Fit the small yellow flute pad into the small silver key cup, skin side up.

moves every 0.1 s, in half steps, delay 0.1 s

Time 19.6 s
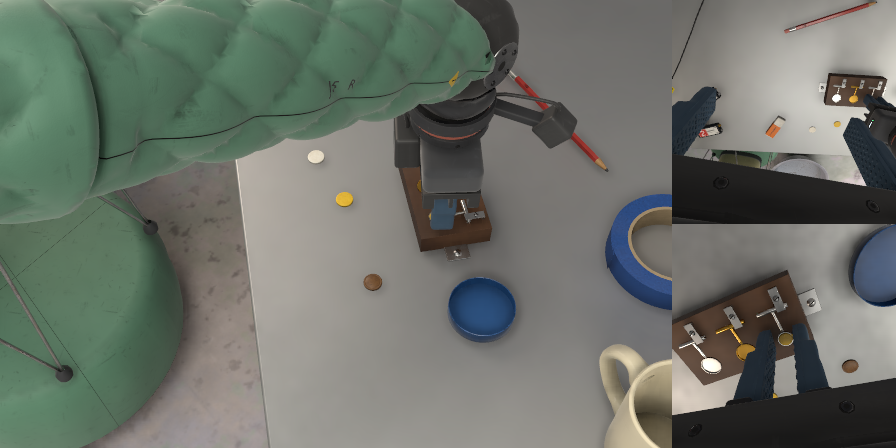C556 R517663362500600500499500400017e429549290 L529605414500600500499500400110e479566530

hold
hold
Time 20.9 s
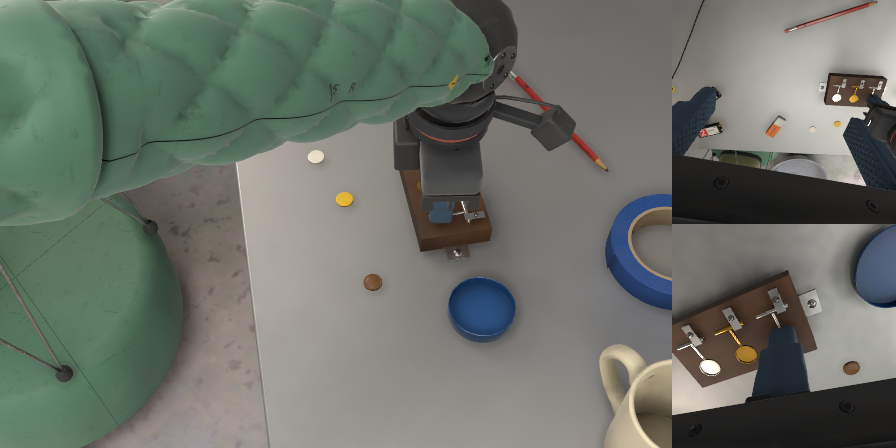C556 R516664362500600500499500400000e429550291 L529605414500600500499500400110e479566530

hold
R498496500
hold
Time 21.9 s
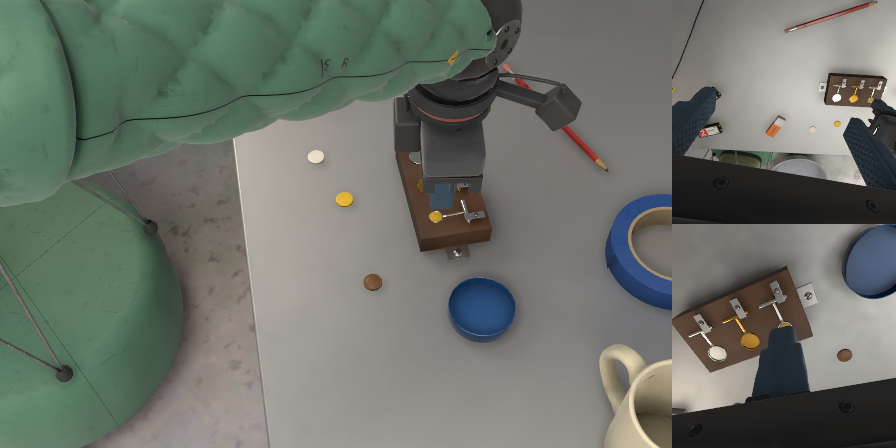C556 R516653362500600500499500400012e424545290 L529605414500600500499500400110e479566530

R498452500500500500540
R498476502500500500529
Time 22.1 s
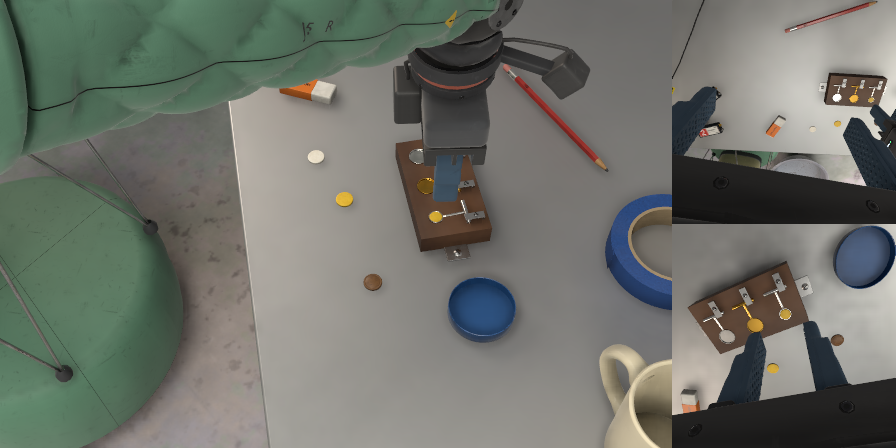C556 R516648362500600500499500400042e423544290 L529605414500600500499500400110e479566530

hold
hold
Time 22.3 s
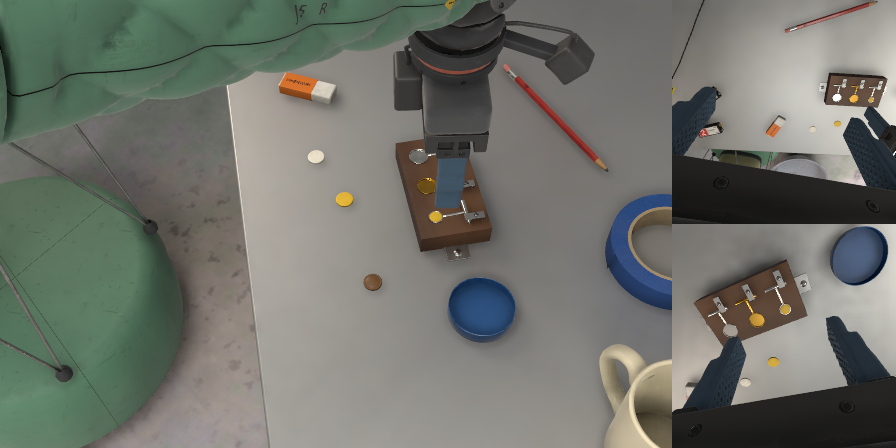C556 R516645362500600500499500400071e422544290 L529605414500600500499500400110e479566530

hold
hold
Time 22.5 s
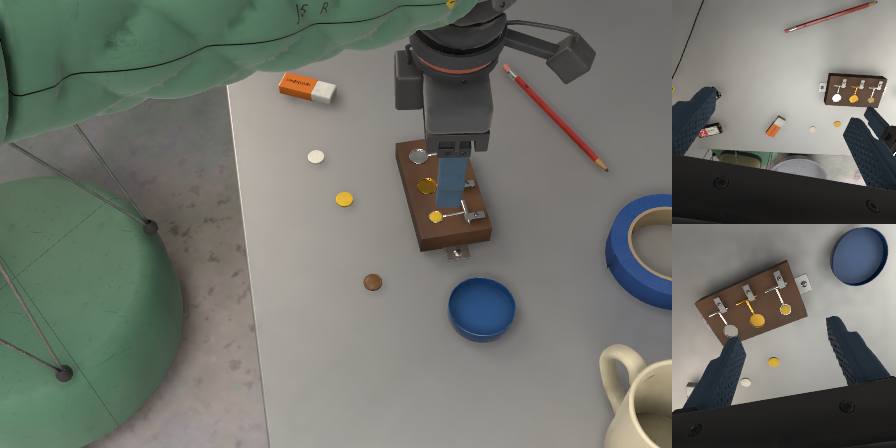C556 R517645362500600500499500400071e422544290 L529605414500600500499500400110e479566530

hold
hold
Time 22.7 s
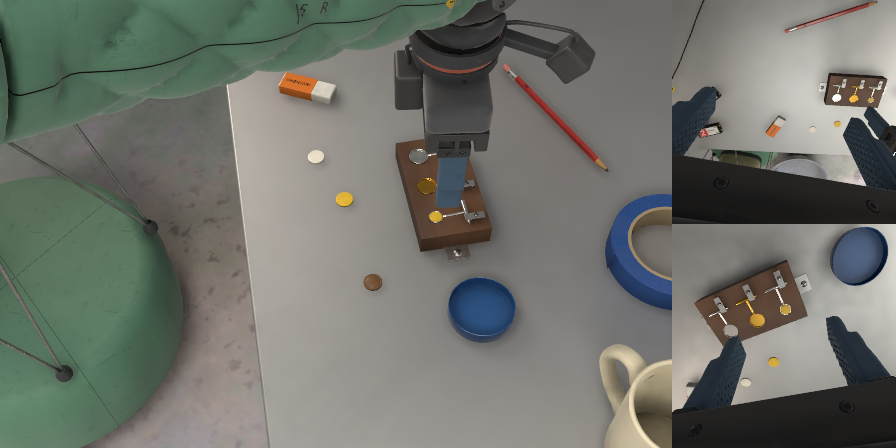C556 R517645362500600500499500400071e422544290 L529605414500600500499500400110e479566530

hold
hold
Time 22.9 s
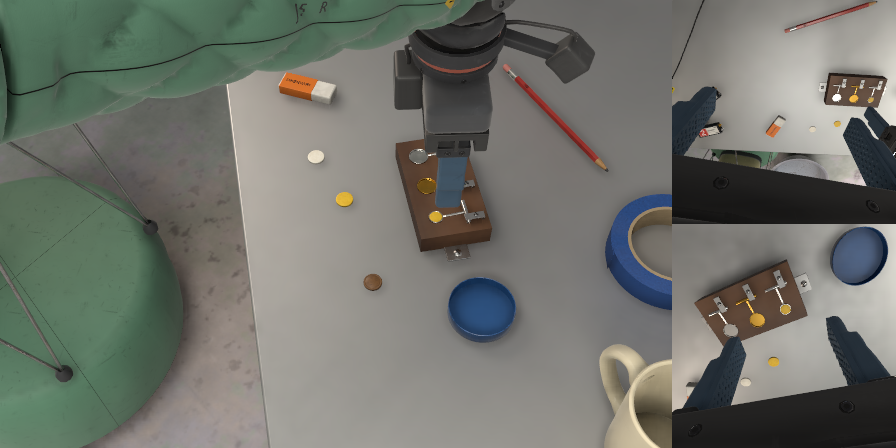C556 R516645362500600500499500400071e422544290 L529605414500600500499500400110e479566530

hold
hold
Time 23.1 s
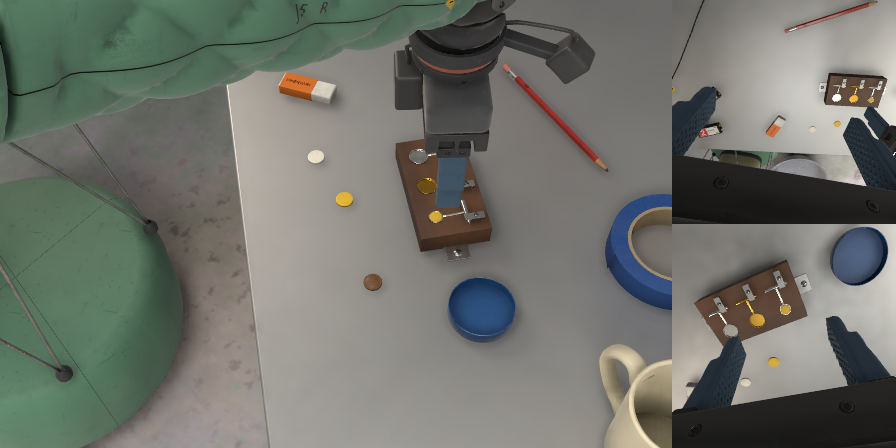C556 R517645362500600500499500400071e422544290 L529605414500600500499500400110e479566530

done
